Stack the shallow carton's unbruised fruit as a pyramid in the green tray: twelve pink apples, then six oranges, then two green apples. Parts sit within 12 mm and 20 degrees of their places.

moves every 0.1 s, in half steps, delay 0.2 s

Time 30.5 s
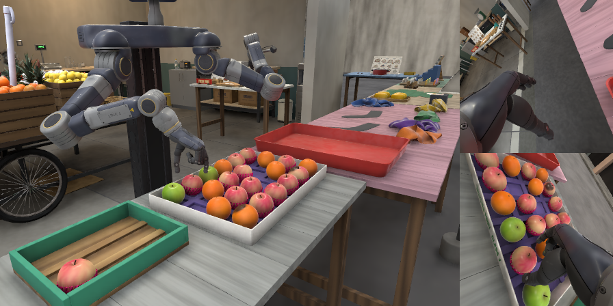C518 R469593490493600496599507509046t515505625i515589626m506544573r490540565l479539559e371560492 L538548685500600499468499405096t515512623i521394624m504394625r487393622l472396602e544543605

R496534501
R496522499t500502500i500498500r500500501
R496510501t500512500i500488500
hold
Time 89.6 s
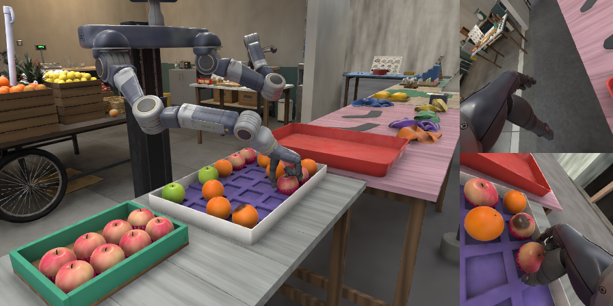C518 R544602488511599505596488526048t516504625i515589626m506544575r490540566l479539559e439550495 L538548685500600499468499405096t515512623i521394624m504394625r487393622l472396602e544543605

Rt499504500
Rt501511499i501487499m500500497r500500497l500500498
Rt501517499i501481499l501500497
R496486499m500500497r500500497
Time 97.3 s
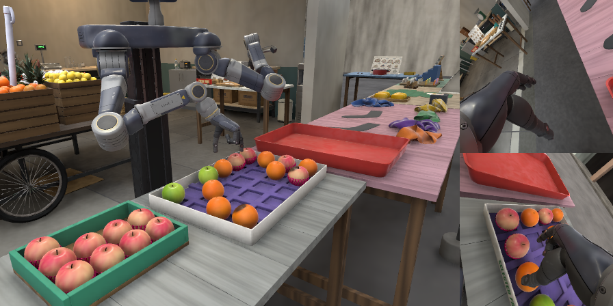C518 R497590533499600500599501511054t515499625i515594626m506543574r490540566l478539559e411561489 L538548685500600499468499405096t515512623i521394624m504394625r487393622l472396602e544543605

hold
R498498501499500498500
hold
hold
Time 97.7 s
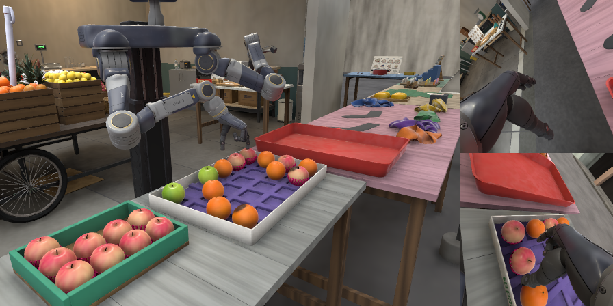C518 R504590541499600500599501515054t515499625i515594626m506543574r490540566l478539559e418560491 L538548685500600499468499405096t515512623i521394624m504394625r487393622l472396602e544543605

hold
hold
R498500501
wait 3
R497504499504500499500
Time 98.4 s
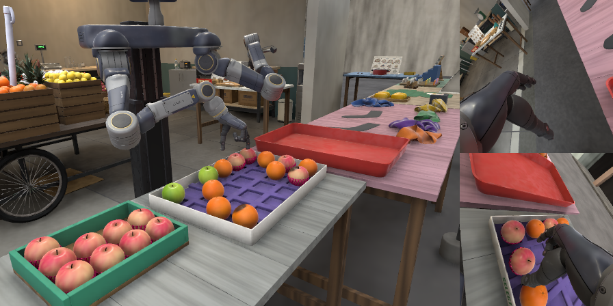C518 R504590541500600500599500515054t515499625i515594626m506543574r490540566l478539559e418560491 L538548685500600499468499405096t515512623i521394624m504394625r487393622l472396602e544543605

R497510497510500497500t500507501i501494501m500500499r500500499l501500499
R496520493518500496500t500501500i501500500m500500501r500500501l501500500
R497528490522500497500t500507501i501493501m500500499r500500499l500500499
R498538494520500498500t500513500i500488500m500500497r500500497l500500497
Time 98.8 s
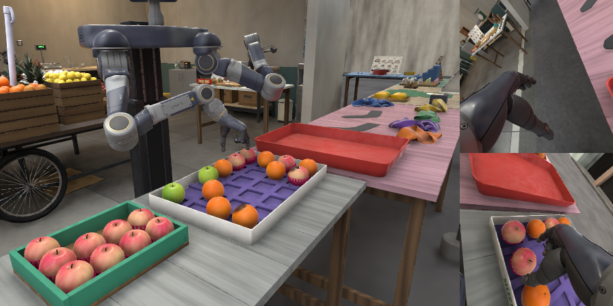C518 R504592541501600505599498515050t515502625i515591626m506543573r490540566l479539559e416562491 L538548685500600499468499405096t515512623i521394624m504394625r487393622l472396602e544543605

R497544499514500498500t500499499i500501499m500500501r500500501l500500501
R497536503t500500499i500501499m500500501r500500501l500500501e480516511
R497524503t500494499i500505499m500500502e493506504
R498512501t500505500i500494500
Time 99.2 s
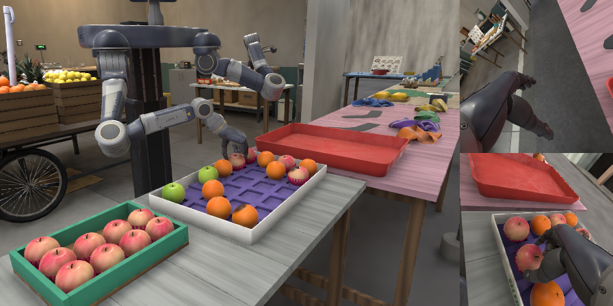C518 R504600541502598518599495515042t515508625i515586626m506543573r490540565l479539558e408568494 L538548685500600499468499405096t515512623i521394624m504394625r487393622l472396602e544543605

Rt500513499i500486499m500500497r500500497l501500498
Rt501520499i501480499
R498496501m500500497r500500497l501500497
R498486501t501520498i502480498m500500497r500500497
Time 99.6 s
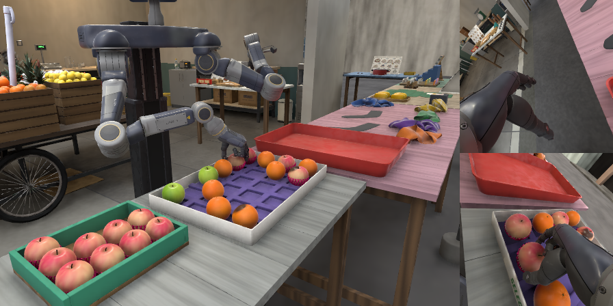C518 R504603541503598518599495515042t515508625i515585625m506543572r490540564l479539558e407569495 L538548685500600499468499405096t515512623i521394624m504394625r487393622l472396602e544543605

R496470499m500500497l500500498
R492442494500504500500m500500497r500500497l500500498
R487418485500510500500i501481498m500500497r500500497l500501498
R472404467498518501500e498464469
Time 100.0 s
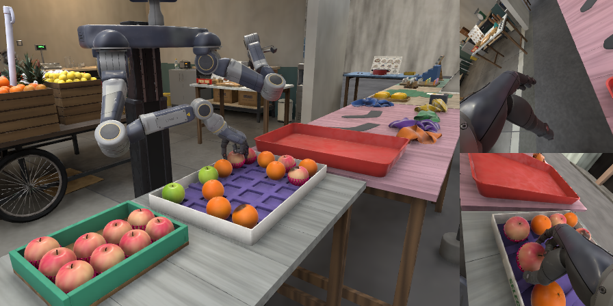C518 R504598541502598518599495514041t515508625i516584626m506543568r490540561l479540555e408568494 L538548685500600499468499405096t515512623i521394624m504394625r487393622l472396602e544543605

R455406447499524503500m500500497r500501498l500501498e483462466
R440428425499530504500e454476475
R428456408499534504500e429490487
R421482400497536505500m500501498r500501498l500501498e411502499
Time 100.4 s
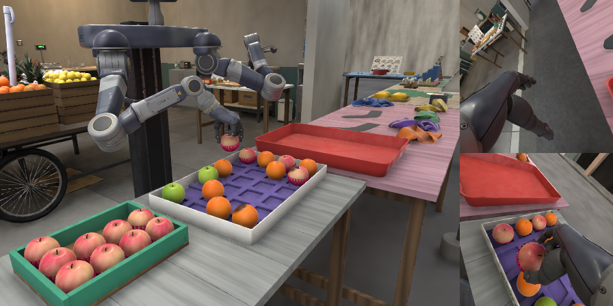C518 R497579531504599516600496500041t515508624i515584626m506543565r490540558l479541553e407562488 L538548685500600499468499405096t515512623i521394624m504394625r487393622l472396602e544543605

R420500398497536505500e407510511
R420508398497538505500e408514521
R420510398497542505500m500501500r499502499e414512528
R420510398497544505500e424510531
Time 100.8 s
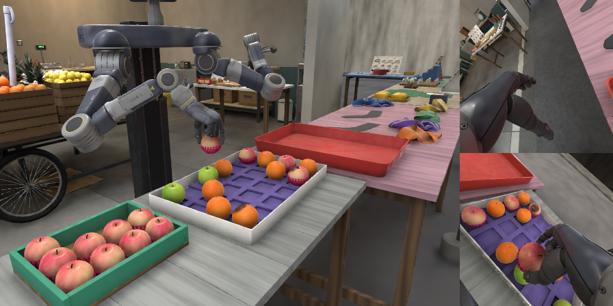C518 R481576509506599514596498472041t515508624i515584626m506544563r490541556l478542551e389562488 L538548685500600499468499405096t515512623i521394624m504394625r487393622l472396602e544543605

R420510398496544506500e435508532
R421510400496544506500e445504531
R421510400497544505500e452500528
R421510400497544505500e460500526
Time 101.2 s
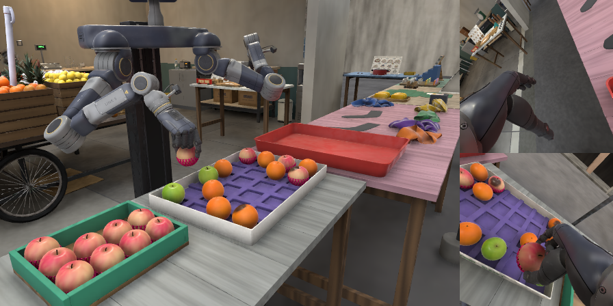C518 R464578487506599509582500443041t515508624i515584626m506545563r490543556l478542551e371564495 L538548685500600499468499405096t515512623i521394624m504394625r487393622l472396602e544543605

R421508400496542506500e469498521
R423508399496542506500e477494514
R423510399497542505500e482492508
R423510399497542505500e485490501
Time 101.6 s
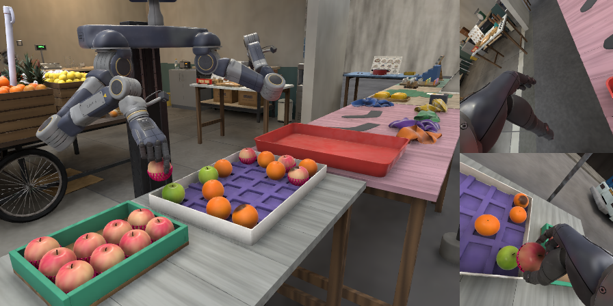C518 R447580464505600506559501419041t515508624i515584626m506545563r490543556l478542551e362565501 L538548685500600499468499405096t515512623i521394624m504394625r487393622l472396602e544543605

R423508399496540506500e490488495
R424508401495538504500e494488494
R422510401497536503500e496486489
R424516401497534503500e499486485
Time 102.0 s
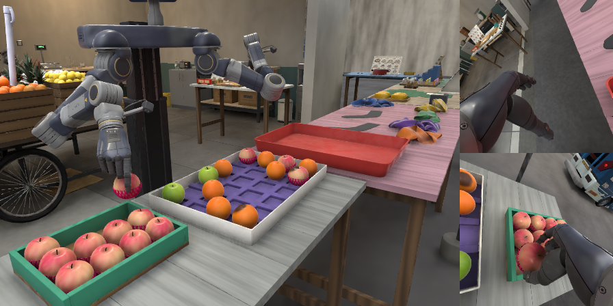C518 R430583441503600503531502405041t515508624i515584626m506545563r490543556l478542551e358563502 L538548685500600499468499405096t515512623i521394624m504394625r487393622l472396602e544543605

R427524404497530503500e505486484
R439536421497524503500e509492489
R453542440497518503500e510500492
R474538464e510506497
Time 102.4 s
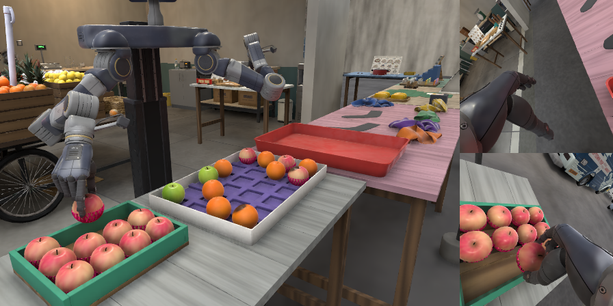C518 R414588420501600501507501400041t515508624i515584626m506545563r490543556l478542551e358560500 L538548685500600499468499405096t515512623i521394624m504394625r487393622l472396602e544543605

R489528487498504501500e507508502
R500516500
R501504502
R501498502
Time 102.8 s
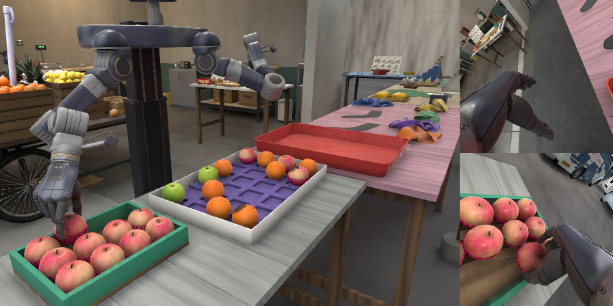C518 R409596413500600500500500400041t515508624i515584626m506545563r490543556l478542551e360560499 L538547684500600500468500405096t515512623i521394624m504394625r487393622l472396602e544543605

hold
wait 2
R501498504
R501496504
hold
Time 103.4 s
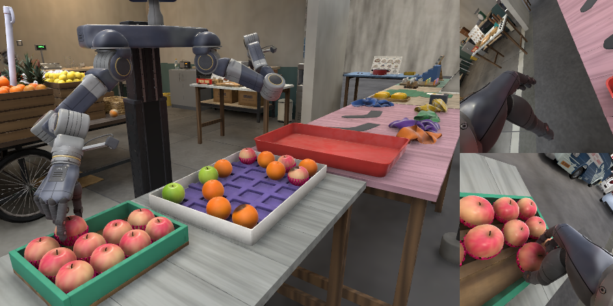C518 R409596413500600500500500400041t515508624i515584626m506545563r490543556l478542551e360561499 L538548685500600500468500405096t515512623i521394624m504394625r487393622l472396602e544543605

hold
hold
R501506502
R501514502
R501518502
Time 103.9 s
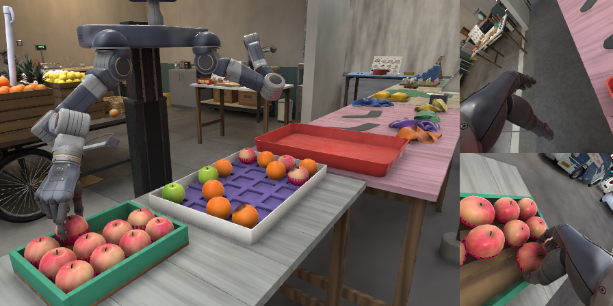C518 R409596413500600500500500400041t515508624i515584626m506545563r490543556l478542551e360561499 L538548685500600499468499405096t515512623i521394624m504394625r487393622l472396602e544543605

R499516503t501515499i501486499
R499512503t500505500i500495500
Rt500499500i500501500
R499500503t500498500i500502500
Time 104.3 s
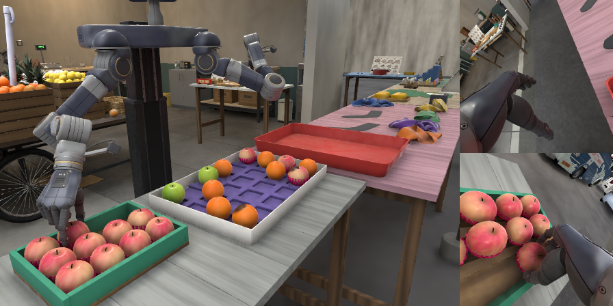C518 R409600413500600500500500400042t515508624i515584626m506545563r490543556l478542551e361562500 L538548685500600499468500405096t515512623i521394624m504394625r487393622l472396602e544543605

Rt500497500i500502500
R501488502t500498500
R501472504t500496500i500504500m500500501
R509448514500496500500t500495500i500506500m500499505r500499502l500499501e490482489
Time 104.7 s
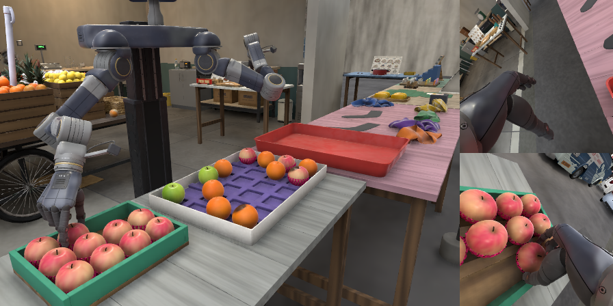C518 R409600413500600500500500400046t515505625i515587626m506545563r490543556l478542551e361563501 L538548685500600499468499405096t515512623i521394624m504394625r487393622l472396602e544543605

R520432529500492500500m500498507r500498506l501498505e488478489
R539432555500484500500m500498508r500498505l500498504e490486495
R557442578500478500500i500501500m500500506r501497505l501499506e492496502
R566464594500474500500r500498503e498506507
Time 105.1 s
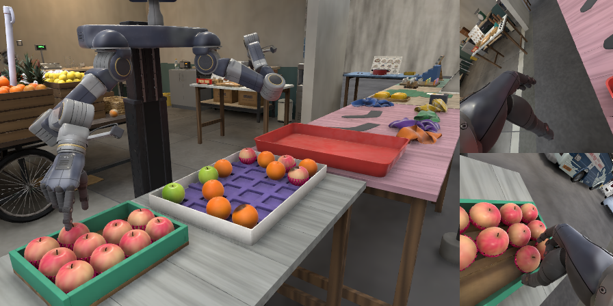C518 R412590416500600500503500400052t515501625i515592626m506544567r490542558l478541552e359560499 L538548684500600500468500405096t515512623i521394624m504394625r487393622l472396602e544543605

R571486601502470499500m500501502r500499503l501500504e502514512
R573500602502468499500m500500501l500500502e508518512
R575504602502466499500r500501502e511518509
R576506604502464499500e515518506
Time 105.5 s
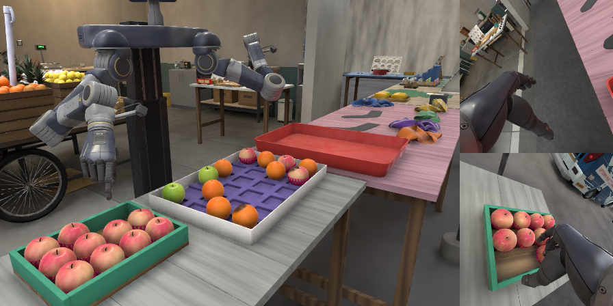C518 R428582438500600499525499403054t515500625i515593626m506544574r490539564l479539559e358561501 L538548685500600499468499405096t515512623i521394624m504394625r487393622l472396602e544543605

R576506604500462500500e517514501
R573506602500460500500r500501501e522512495
R573506600502460499500e526510489
R573506602502460499500e533506485
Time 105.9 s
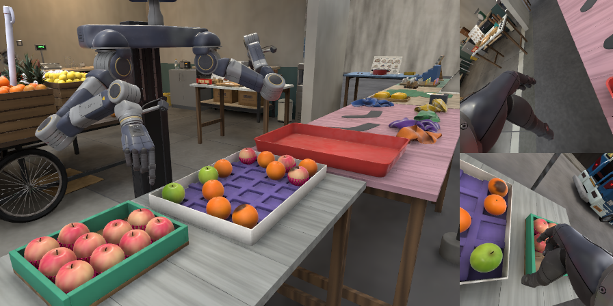C518 R444583460500600499551499414053t515500625i515593626m506544574r490540565l478539559e361565502 L538548685500600499468499405096t515512623i521394624m504394625r487393622l472396602e544543605

R573506602502460499500e540504481
R573506600502460499500e547504476
R573506600500460500500e555502474
R573506602500460500500e563500473
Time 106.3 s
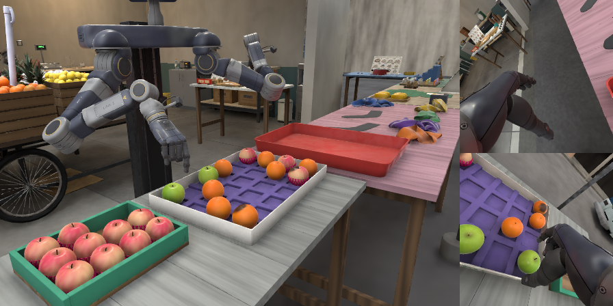C518 R460585483500600500574500433053t515500625i515593626m506544574r490541566l478539559e368566499 L538548685500600499468499405096t515512623i521394624m504394625r487393622l472396602e544543605

R573506602502460499500e572500475
R573506600501460497500e579498477
R573504600501462497500e586496480
R573504600500464500500e592496487
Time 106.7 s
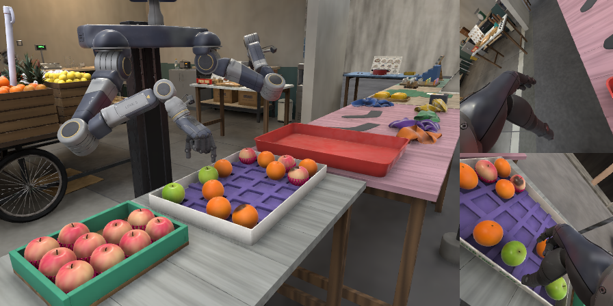C518 R477587505499600500591500459053t515500625i515593626m506544574r490541566l478539559e382566493 L538548685500600499468499405096t515512623i521394624m504394625r487393622l472396602e544543605

R573504600500464500500e597490496
R573506600501466497500e597488502
R571506601501468497500e598486510
R571504601501470497500e600484518
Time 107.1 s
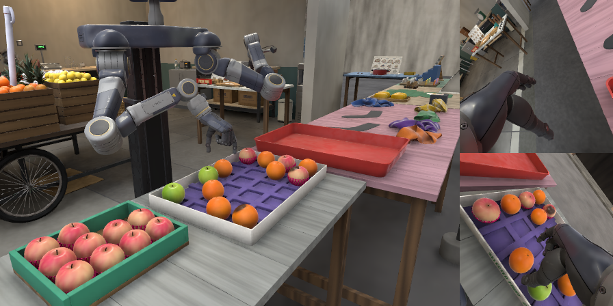C518 R493588527499600500599501486053t515500625i515593626m506544574r490541566l478539559e403564490 L538548685500600499468499405096t515512623i521394624m504394625r487393622l472396602e544543605

R570504597501474497500e597482527
R563504585499480498500e584484532
R551502572499484498500e567484531
R535502550501490497500
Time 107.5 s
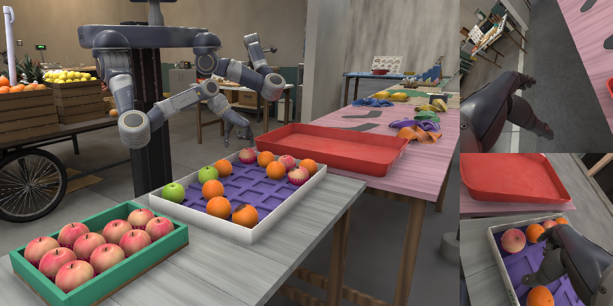C518 R509589549499600500600501507053t515500625i515593626m506544574r490541566l478539559e425561494 L538548685500600499468499405096t515512623i521394624m504394625r487393622l472396602e544543605

R519500527
R508500510
hold
hold
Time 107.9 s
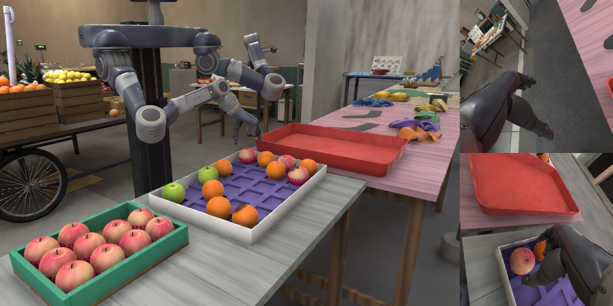C518 R516590559500600500599500513053t515500625i515593626m506544574r490541566l478539559e436558500 L538548685500600499468499405096t515512623i521394624m504394625r487393622l472396602e544543605

hold
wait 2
R495498497
hold
hold
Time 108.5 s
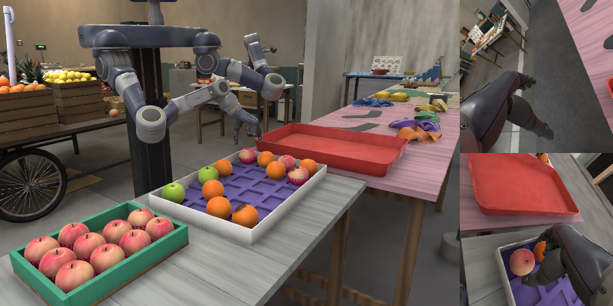C518 R516590559500600500599500513053t515500625i515593626m506544574r490541566l478539559e437558500 L538548685500600499468499405096t515512623i521394624m504394625r487393622l472396602e544543605

hold
R496510499501500497500t500502500i500499500
R496524499503500495500t500508501i500493501m500500499r500500499l501500499
R494540500504500494500t500502500i500498500m500500501r500499500l501500500
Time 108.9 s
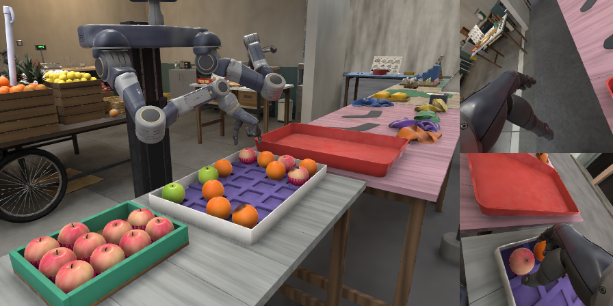C518 R516590558501600500599499513053t515500625i515593626m506544574r490541566l478539559e436559500 L538548685500600499468499405096t515512623i521394624m504394625r487393622l472396602e544543605

R496552499504500492500t500508500i500492500m500500498r500500498l500500499
R498546501t500500499i500501500m500500501r500500501l500500501e478522505
R498530501t500507500i500494500m500500498r500501498l500500499
R498514501t500503500i500497500m500500501r500500501l500500501
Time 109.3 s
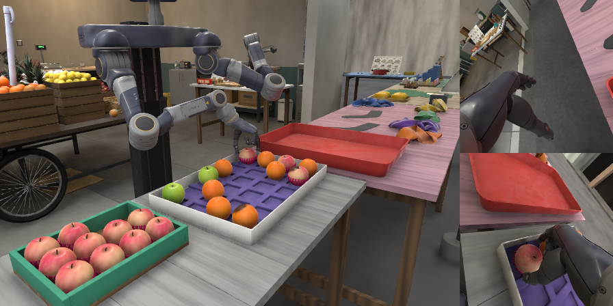C518 R516600558505600503599495513044t515507625i515587626m506544573r490540565l479539559e430564501 L538548685500600499468499405096t515512623i521394624m504394625r487393622l472396602e544543605

Rt500511500i500499500
Rt500505500i500499500r500500501
Rt501512499i501490500m500500497r500500497l500500498
Rt501516498i501481499l501500497
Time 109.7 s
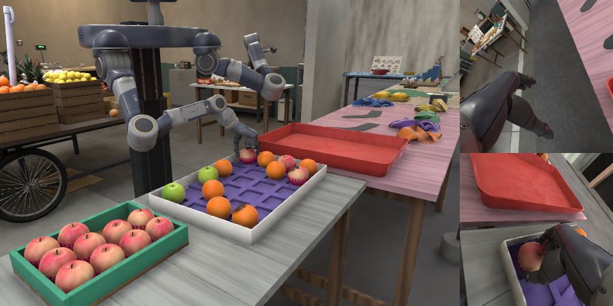C518 R516602559505600503599495513041t515510625i515588626m506544574r490540566l478539559e429566501 L538548685500600499468499405096t515512623i521394624m504394625r487393622l472396602e544543605

R497498499m500500497
R497488499t501518498i502480498m500500497r500500497l501501498
R494472496m500500497l501500498
R487444487500504500500m500500497r500500497l500500498
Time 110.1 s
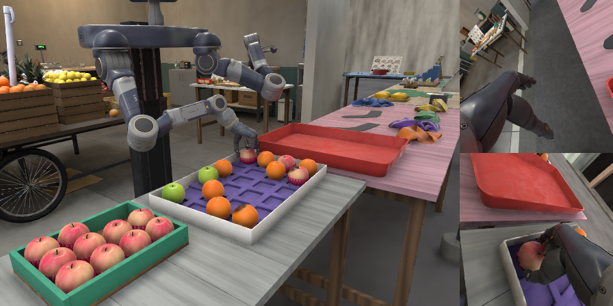C518 R516602558505600503599495513039t515511624i515587626m506544571r490540563l479540557e429566501 L538548685500600499468499405096t515512623i521394624m504394625r487393622l472396602e544543605

R476424472500510500500m500500497r500500497l500500498
R458422448500516500500e481478468
R442430426501524502500t501519498m500500497r500501497l500501498e460482461
R430446409501530502500e438494465
